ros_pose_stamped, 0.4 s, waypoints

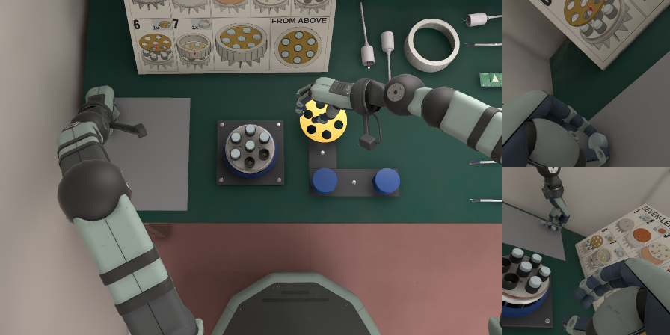R 534 20 131, -16 33 -93, 56 81 19, 17, tips 12 25 104, 20 55 105, 5 55 105, -9 34 55. L 581 427 17, 0 0 -100, -99 -17 0, 7, tips 12 -25 105, 13 -54 106, 6 -36 62, -8 -34 55. Base. Camera 202 140 1106, 23 -1 -97, -1 -100 1
right_pose: {position: {x: 0.5339, y: 0.0200, z: 0.1310}, orientation: {x: -0.277, y: -0.943, z: -0.137, w: 0.123}}
right_gripper: {position: 0.0173}
right_thumb: {thumb_x: 0.0124, thumb_y: 0.0246, thumb_z: 0.1044}
right_index: {index_x: 0.0197, index_y: 0.0545, index_z: 0.1051}
right_middle: {middle_x: 0.0054, middle_y: 0.0545, middle_z: 0.1051}
right_ring: {ring_x: -0.0088, ring_y: 0.0340, ring_z: 0.0551}
left_pose: {position: {x: 0.5811, y: 0.4266, z: 0.0171}, orientation: {x: 0.765, y: -0.644, z: -0.001, w: 0.001}}
left_gripper: {position: 0.0071}
left_thumb: {thumb_x: 0.0124, thumb_y: -0.0252, thumb_z: 0.1050}
left_index: {index_x: 0.0126, index_y: -0.0535, index_z: 0.1057}
left_middle: {middle_x: 0.0057, middle_y: -0.0364, middle_z: 0.0619}
left_ring: {ring_x: -0.0082, ring_y: -0.0339, ring_z: 0.0552}
base: {forward: 0.0000, left: 0.0000, turn_left: 0.000}

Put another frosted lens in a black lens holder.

right_pose: {position: {x: 0.5340, y: 0.0199, z: 0.1310}, orientation: {x: -0.277, y: -0.943, z: -0.137, w: 0.124}}
right_gripper: {position: 0.0175}
right_thumb: {thumb_x: 0.0125, thumb_y: 0.0245, thumb_z: 0.1044}
right_index: {index_x: 0.0197, index_y: 0.0546, index_z: 0.1050}
right_middle: {middle_x: 0.0055, middle_y: 0.0545, middle_z: 0.1051}
right_ring: {ring_x: -0.0088, ring_y: 0.0338, ring_z: 0.0549}
left_pose: {position: {x: 0.5813, y: 0.4266, z: 0.0264}, orientation: {x: 0.765, y: -0.644, z: -0.001, w: 0.001}}
left_gripper: {position: 0.0000}
left_thumb: {thumb_x: 0.0128, thumb_y: -0.0310, thumb_z: 0.1032}
left_index: {index_x: 0.0137, index_y: -0.0487, index_z: 0.1037}
left_middle: {middle_x: 0.0057, middle_y: -0.0365, middle_z: 0.0588}
left_ring: {ring_x: -0.0082, ring_y: -0.0339, ring_z: 0.0520}
